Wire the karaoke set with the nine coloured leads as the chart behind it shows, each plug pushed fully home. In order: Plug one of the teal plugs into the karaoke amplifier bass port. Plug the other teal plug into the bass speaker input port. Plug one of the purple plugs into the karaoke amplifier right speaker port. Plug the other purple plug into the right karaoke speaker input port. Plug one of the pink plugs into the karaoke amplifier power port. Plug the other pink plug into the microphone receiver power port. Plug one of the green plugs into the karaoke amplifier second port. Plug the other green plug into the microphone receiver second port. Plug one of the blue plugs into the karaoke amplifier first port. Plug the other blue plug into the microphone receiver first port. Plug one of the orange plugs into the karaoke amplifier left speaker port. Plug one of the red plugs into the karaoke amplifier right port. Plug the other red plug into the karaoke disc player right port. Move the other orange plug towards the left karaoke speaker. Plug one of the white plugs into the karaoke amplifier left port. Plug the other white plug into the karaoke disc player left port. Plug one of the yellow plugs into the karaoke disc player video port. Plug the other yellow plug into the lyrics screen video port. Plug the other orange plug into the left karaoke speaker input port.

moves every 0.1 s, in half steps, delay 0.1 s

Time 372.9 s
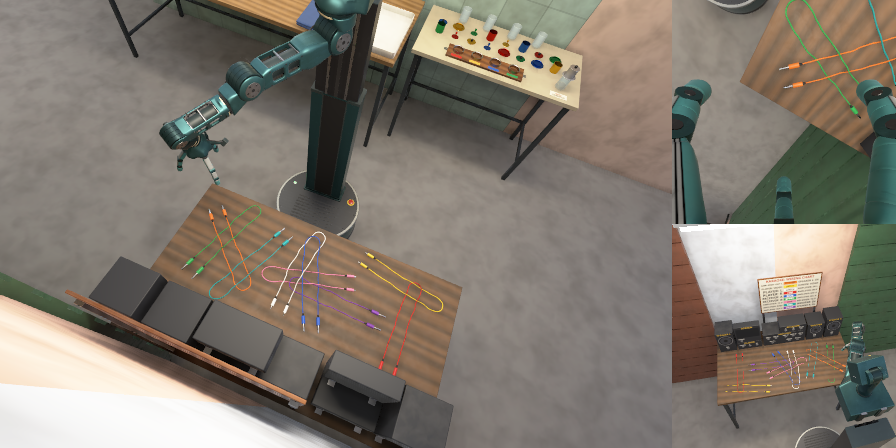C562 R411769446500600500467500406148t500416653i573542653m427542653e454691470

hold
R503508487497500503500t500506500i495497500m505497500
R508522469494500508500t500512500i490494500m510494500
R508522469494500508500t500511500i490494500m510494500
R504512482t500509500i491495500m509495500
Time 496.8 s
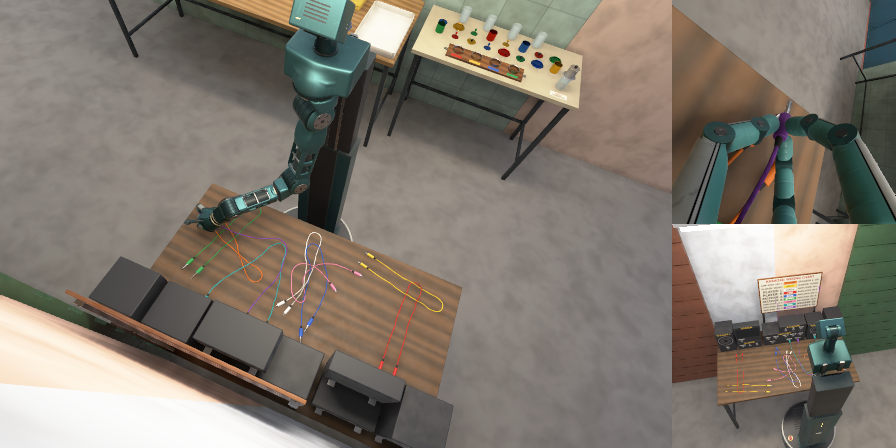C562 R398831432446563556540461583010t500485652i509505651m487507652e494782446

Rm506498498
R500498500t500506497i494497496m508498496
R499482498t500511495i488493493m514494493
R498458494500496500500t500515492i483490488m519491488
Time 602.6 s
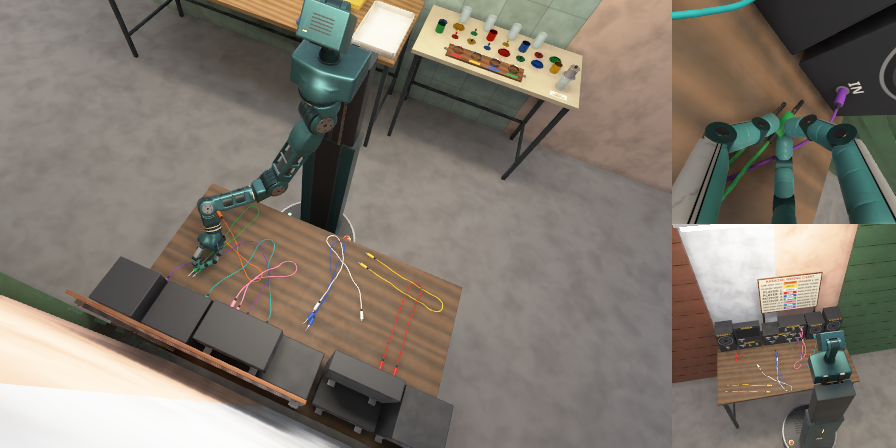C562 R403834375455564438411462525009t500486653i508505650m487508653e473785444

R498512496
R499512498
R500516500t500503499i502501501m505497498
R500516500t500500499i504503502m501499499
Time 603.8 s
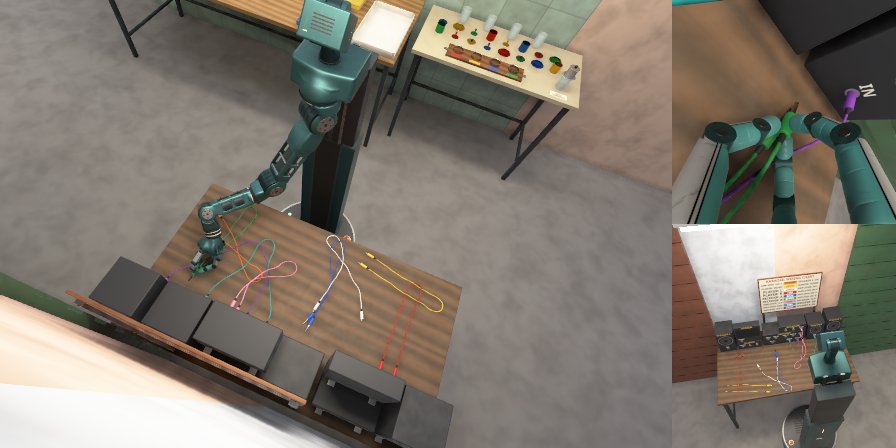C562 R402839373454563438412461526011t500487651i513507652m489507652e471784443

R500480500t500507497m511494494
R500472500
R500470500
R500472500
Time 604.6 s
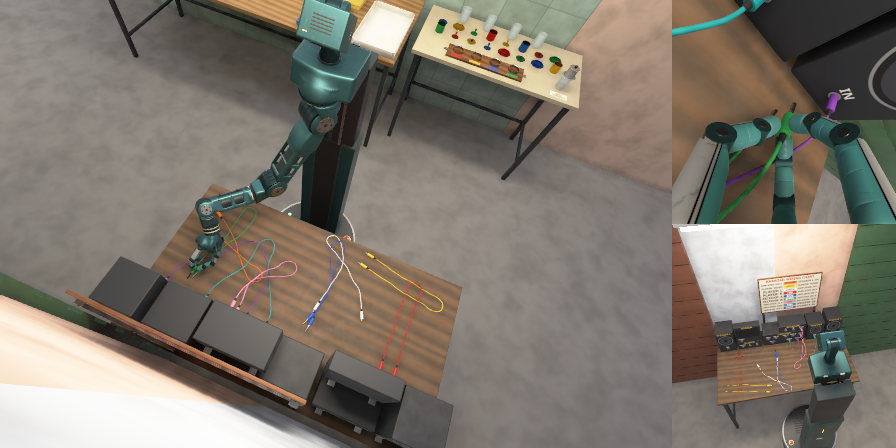C562 R402831373454563438412461526010t500487652i512507652m489506652e472785443

R498474501499500503500t500513493i481489488m517490489
R495446502497498503500t500516492i478487486m521488486
R492422506499498507500t500516491i478487485m521488485
R487404510499500512500t500516491i477487484m522487484
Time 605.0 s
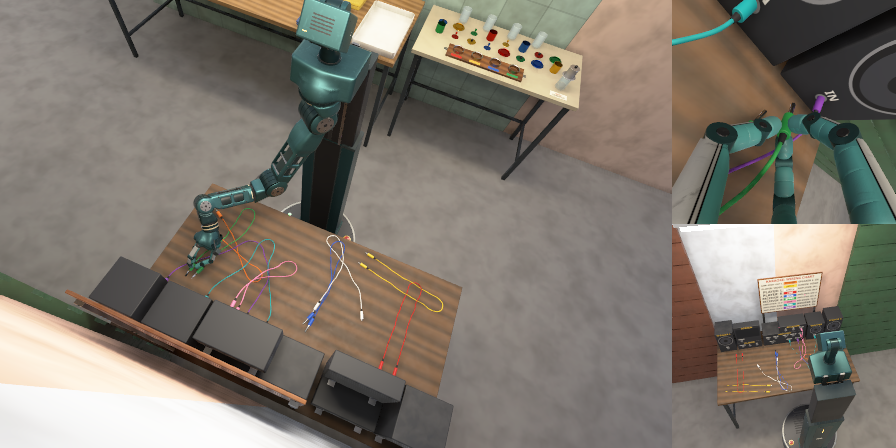C562 R402824373453562437412460526009t500488651i512507652m489506652e473785444

R485396511496500515500t500517490i476486483m523487483
R483398512495498518500t500518490i475486482m524486483
R481398512495498519500
R481396512494498520500t500519488i473485480m525485481
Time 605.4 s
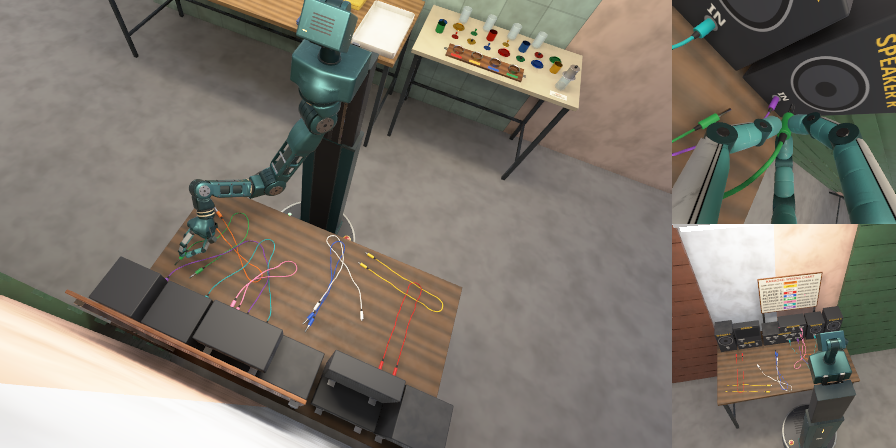C562 R398799376446553435418449527008t500488651i512507652m490506651e470784444

R481396512492498521500t500520488i473484479m526485480
R481398512492498521500
R483396512493496523500
R486398513493496523500
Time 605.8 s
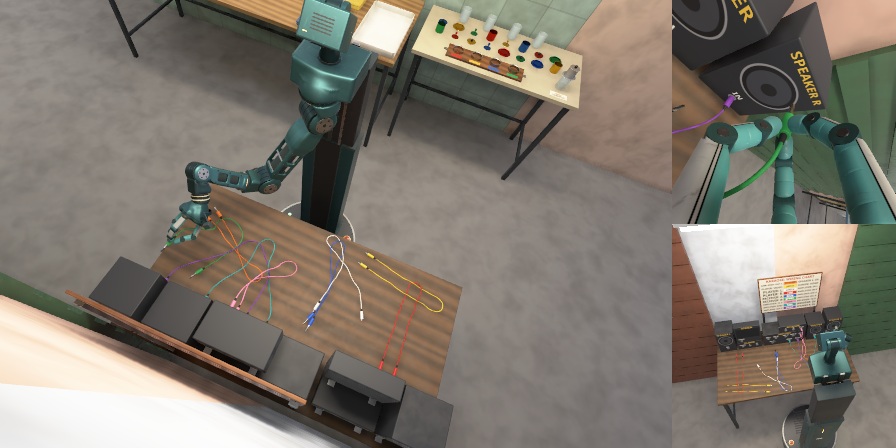C562 R394779379440542431425440528008t500489651i512507652m490506651e467782444

R486398513491498524500
R488396512490498522500
R492396512488498523500
R493396514489498525500
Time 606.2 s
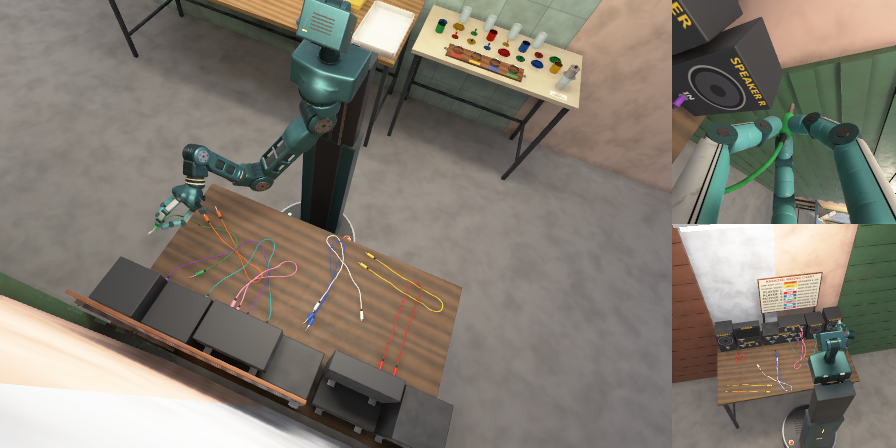C562 R391756381436526428436430531008t500489651i511507652m490506651e460777444

R495396513489498525500
R497396512488498523500
R499398513486498523500
R501398513486496523500
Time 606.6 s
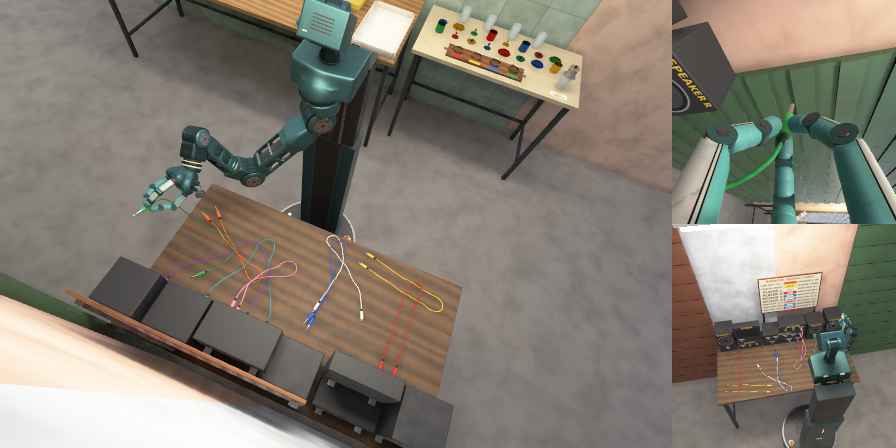C562 R390730385434506425450422538008t500489651i511507652m490506651e451770444

R504396514485496522500
R506396515485498522500
R509398516485498522500
R512398517484498522500
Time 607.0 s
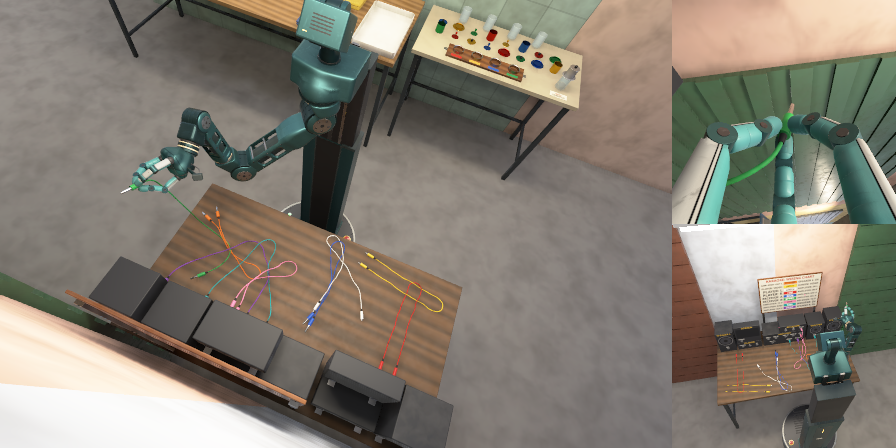C562 R391710387436490424461419544008t500489651i511507652m490506651e446764445

R512398519483498521500
R514398518485498520500
R517398519485498520500
R519398518484498518500
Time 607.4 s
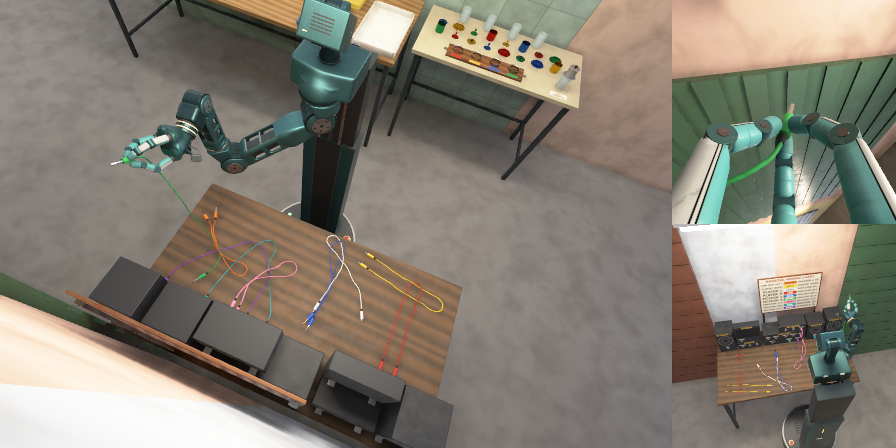C562 R395684392440469426474420554008t500489651i512507652m490506651e438752447

R519398518486496517500
R518400521486498517500
R520400520485498515500
R521398519485498515500
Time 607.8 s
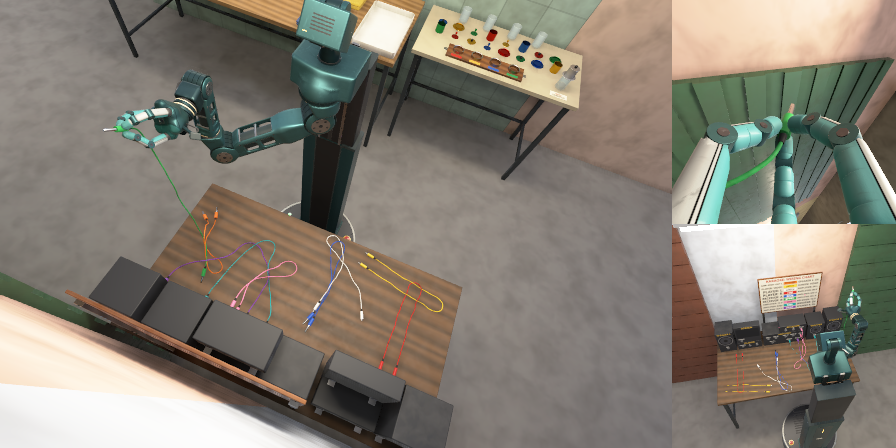C562 R399664396446456429481423561008t500489651i512507652m490506651e433743448

R520398520486498513500
R520398520488498512500
R519396518488498512500
R516398517489500509500
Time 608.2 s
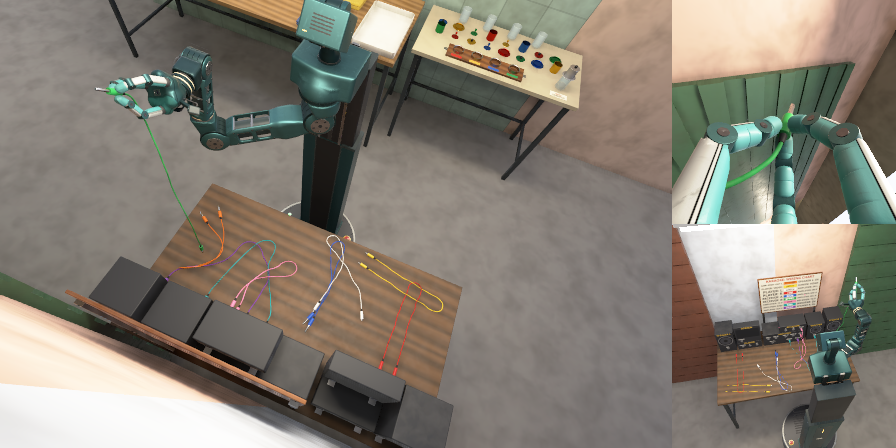C562 R403639400452443433488429569008t500489651i512507652m490506651e427725451

R514396516491500508500
R512398512492498508500
R510408509493498505500
R507422506
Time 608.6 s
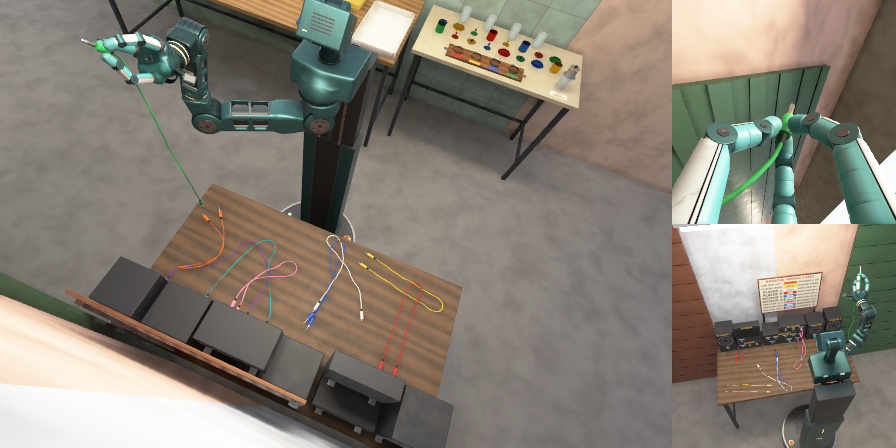C562 R406617403456437436490432573008t500489651i512507652m490506651e425707452

R503442503496502502500
R503458501
R499478498500500500500
hold
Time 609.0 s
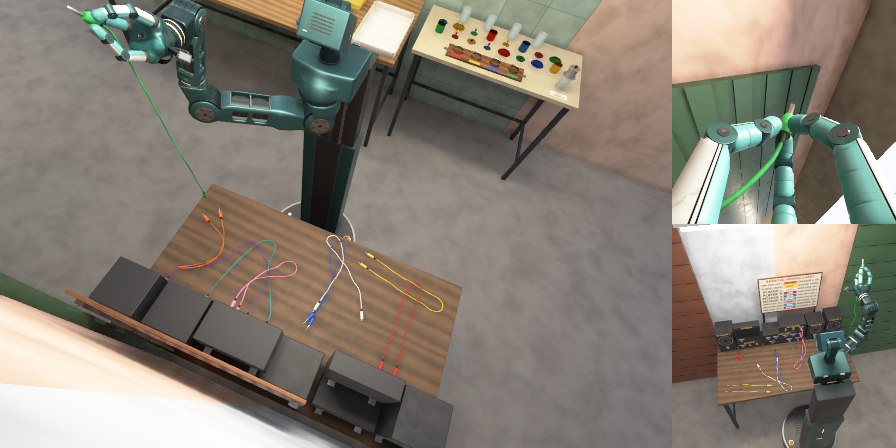C562 R407607403456436437491433574008t500489651i512507652m490506651e426698452

hold
hold
Ri472485479
hold
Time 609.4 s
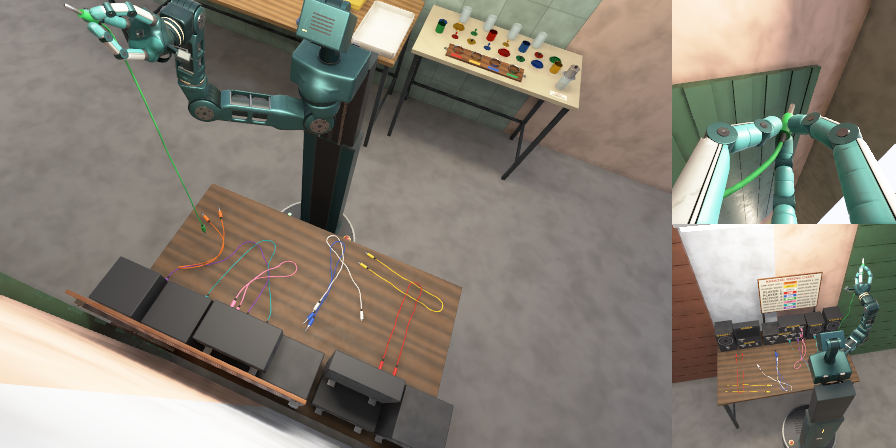C562 R406608403456436437491433574008t500489651i512507652m490506651e426698452

hold
hold
hold
hold
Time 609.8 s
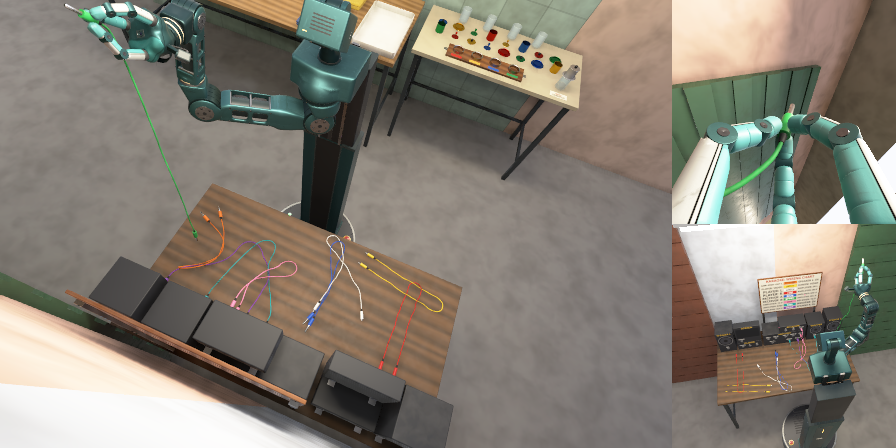C562 R406608403456436437491433574008t500489651i511507652m490506651e426698452

hold
hold
hold
hold
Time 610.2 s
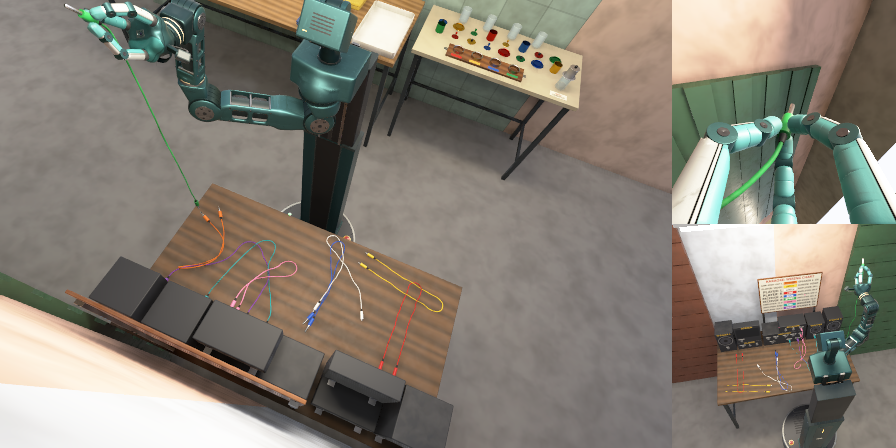C562 R406608403456436437491433574008t500489651i511507652m490506651e426698452

hold
Ri472485479
Ri472485479
Ri472485479
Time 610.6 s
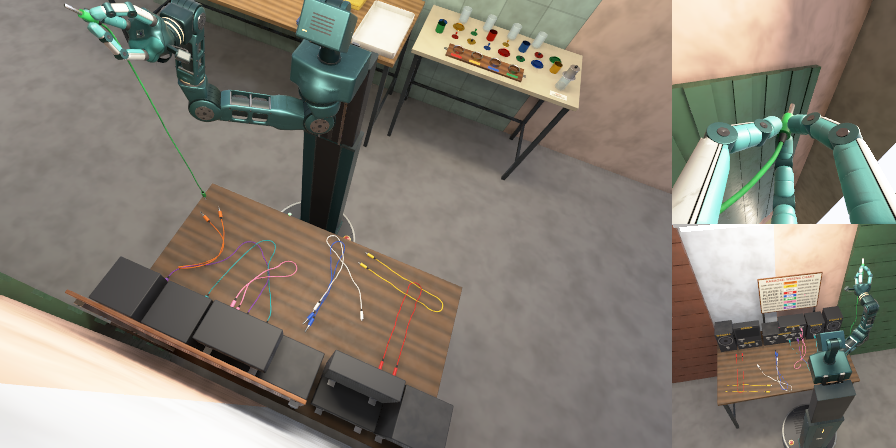C562 R406608403456436437491433574008t500489651i511507652m490506651e426698452

Ri472485479
Ri472485479
Ri472485479
Ri472485479
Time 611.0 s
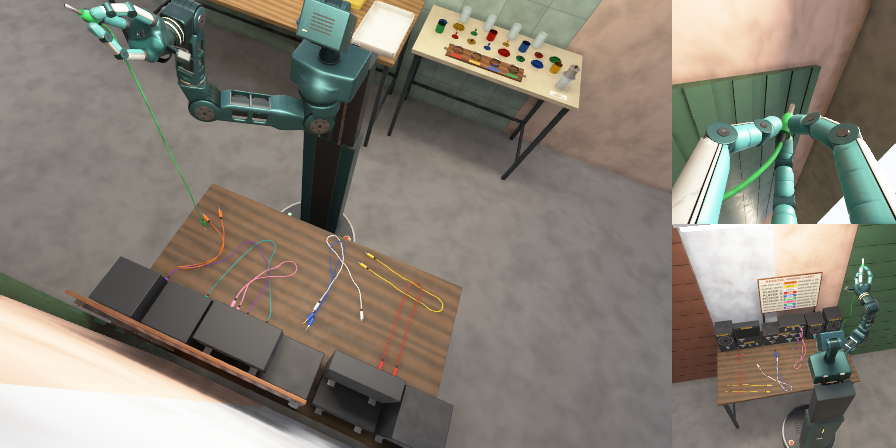C562 R406608403456436437491433574008t500489651i511507652m490506651e426698452

Ri472485479
Ri472485479
Ri471485479
Ri471485479
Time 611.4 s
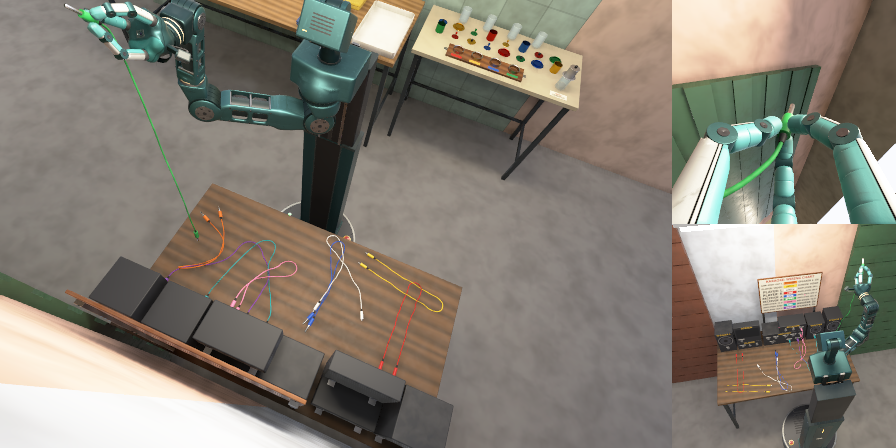C562 R406608403456436437491433574008t500489651i511507652m490506651e426698452

Ri471485479
Ri472485479
Ri472485479
Ri472485479
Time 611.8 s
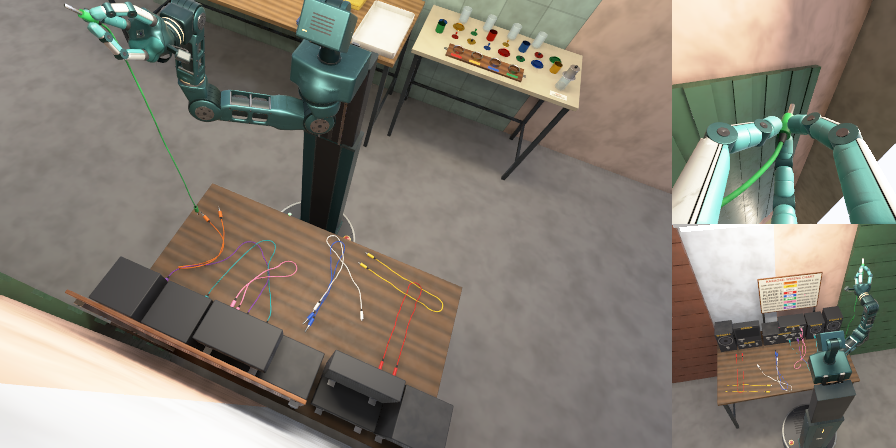C562 R406608403456436437491433574008t500489651i511507652m490506651e426698452

Ri471485479
Ri471485479
Ri471485479
Ri471485479
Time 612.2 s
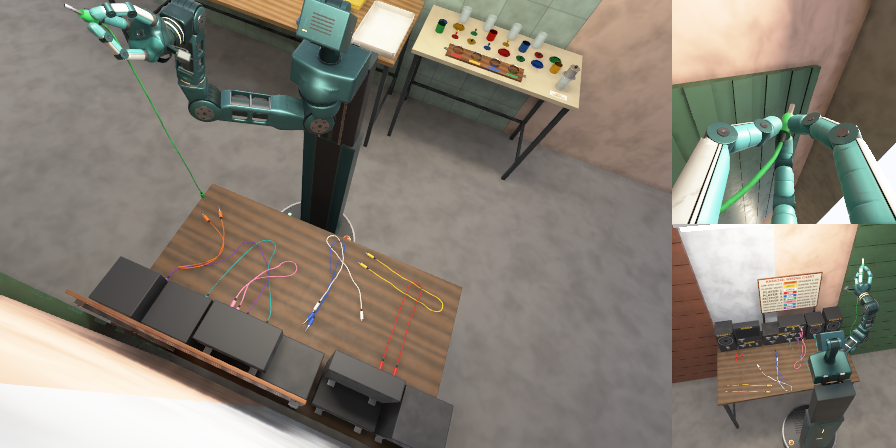C562 R406608403456436437491433574008t500489651i511507652m490506651e426698452

Ri471486479
Ri471486479
Ri471486479
Ri471486479
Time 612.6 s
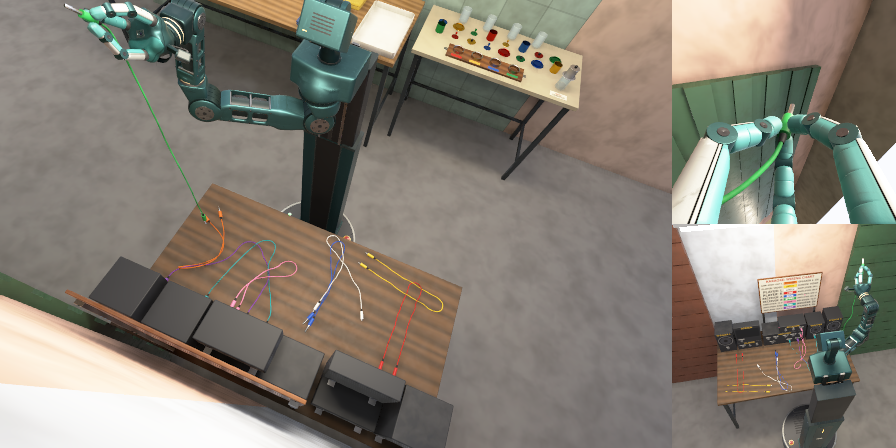C562 R406608403456436437491433574008t500489651i511507652m490506651e426698452

Ri471486479
Ri471486479
Ri471486479m526486481
Ri471486479m526486481
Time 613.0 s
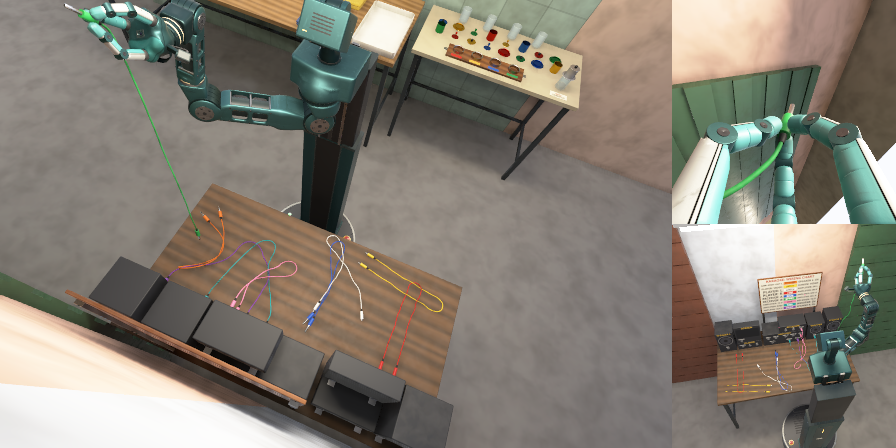C562 R406608403456436437491433574008t500489651i511507652m490506651e426698452

Ri471486479m526486481
Ri471486479m526486481
Ri471486479m526486481
R508500499i471486479m526486481
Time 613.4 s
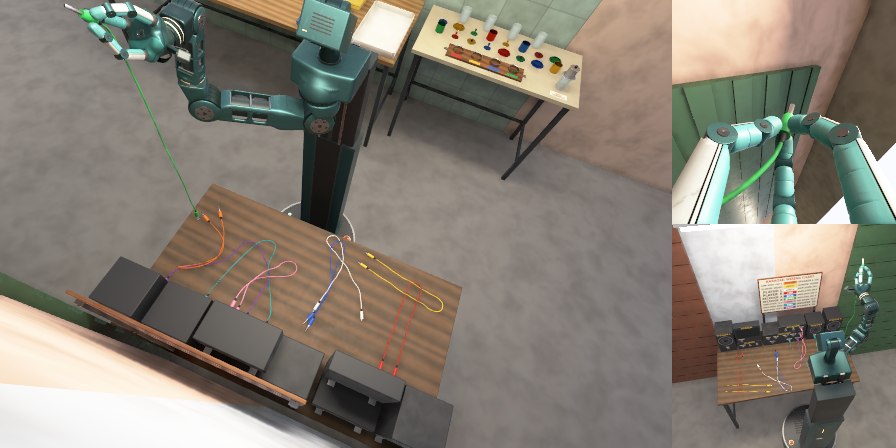C562 R406608403456436437491433574008t500489651i511507652m490506651e426698452

R531506486498496501500i471486479m526486481
R557512475497490499500i471486479m526486481
R573516466497482497500i471486479m526486481
R582516462497478497500i471486479m526486481
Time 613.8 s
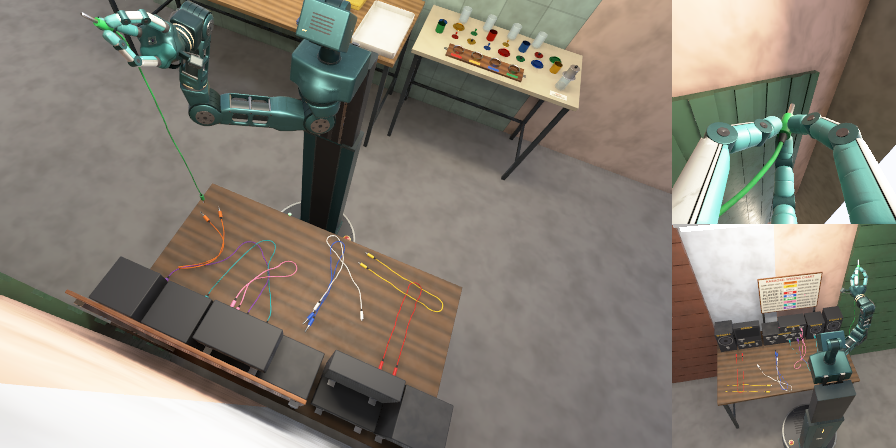C562 R415609400459436436487434574008t500489651i511507652m490506651e426700449

R583516461497476497500i471486479m526486481
R583518461497474497500i471486479m526486481
R584518463497474497500i471486479m526486481
R584518463497474497500i471486479m526486481
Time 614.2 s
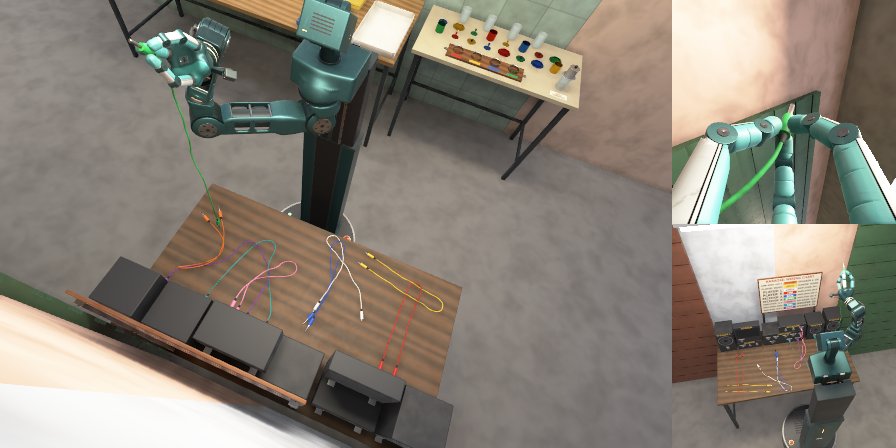C562 R433613392469434431472437572008t500489651i511507652m490506651e428703441

R583518461496474495500i471486479m526486481
R583518461496474495500i471486479m526486481
R583518461497474497500i471486479m526486481
R583520461498474496500i471486479m526486481
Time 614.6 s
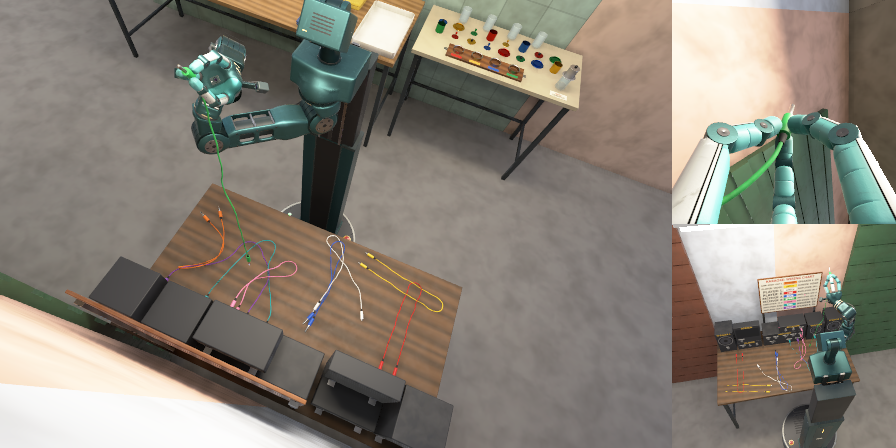C562 R452617384481433428456440568008t500489651i511507652m490506651e432706428

R583520461498474496500i471486479m526486481
R584520463497476497500i471486479m526486481
R584520463496476495500t500520487i471486478m526486481
R583520461498474495500i471486478m526486481
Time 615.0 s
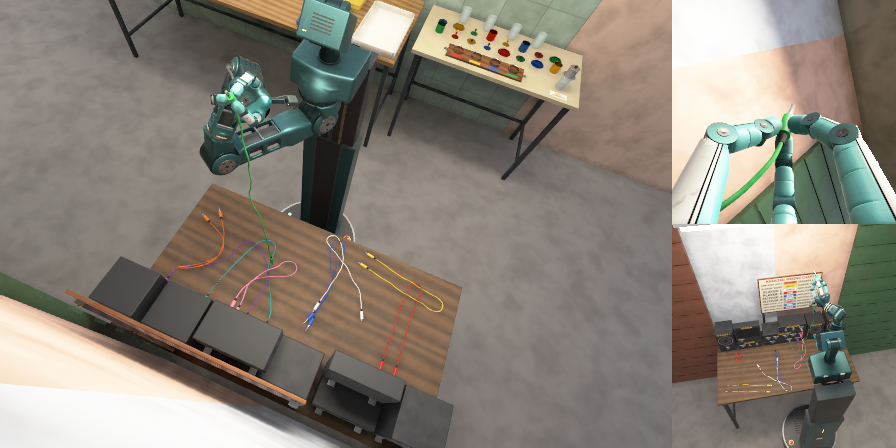C562 R470622375492432427443444560008t500489651i511507652m490506651e441710413

R583520461498474496500i471486479m526486481
R583520461498476496500i471486479m526486481
R582520464498476496500i471486479m526486481
R582522464498474496500i471486479m526486481
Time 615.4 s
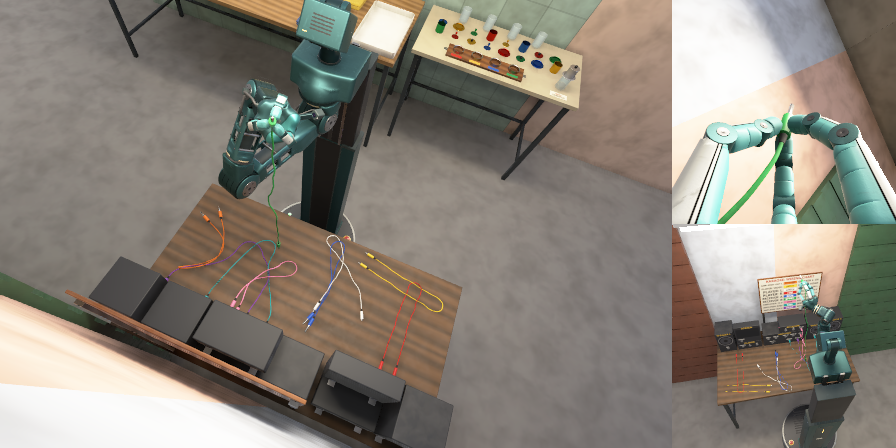C562 R488626367503431428431447549008t500489651i511507652m490506651e455716397

R583524461498474495500i471486478m526486481
R583524461498476495500i471486478m526486481
R583526461498476496500i471486478m526486481
R582526464498476496500i471486478m526486481
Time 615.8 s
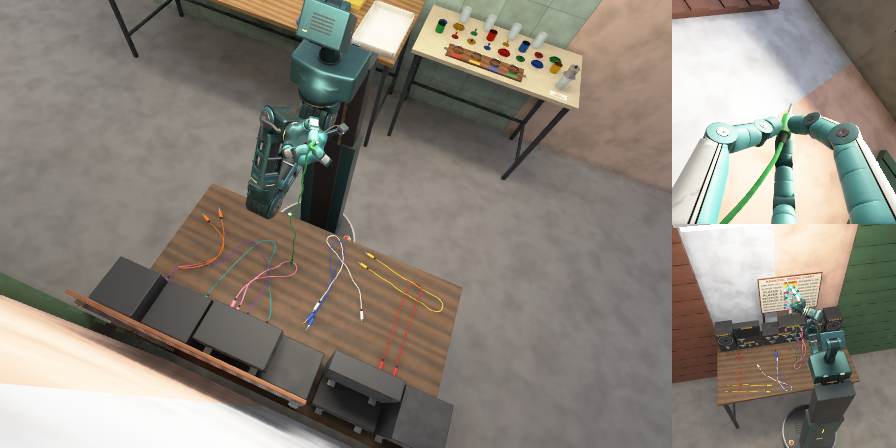C562 R507631359514429431421450536008t500489651i511507652m490506651e474725386

R581526465499476494500i471486478m526486481
R580528463499474494500i471486478m526486481
R580532463500474496500i471486478m526486481
R578534464500476496500i471486478m527486481
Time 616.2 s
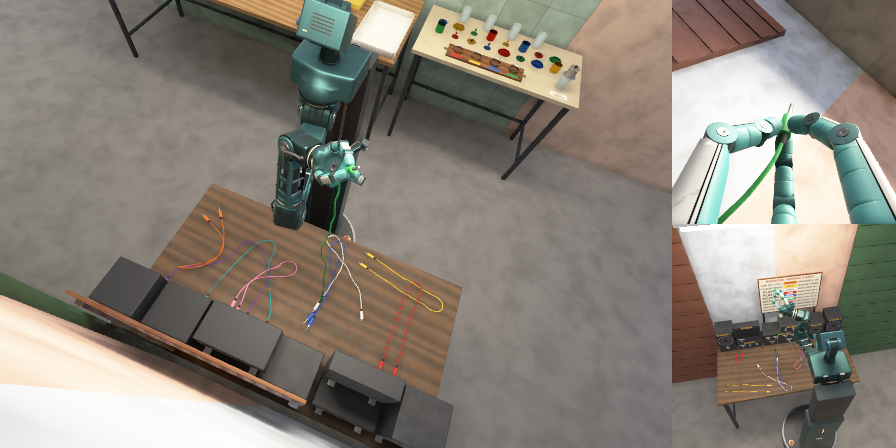C562 R527638350524428435413454518008t500489651i511507652m490506651e496737382

R577538466498478495500i471486478m527486481
R570546471498478496500i471486478m527486481
R550552494499478498500t499520488i471486478m526486481
R525554517496476502500i471486478m526486481
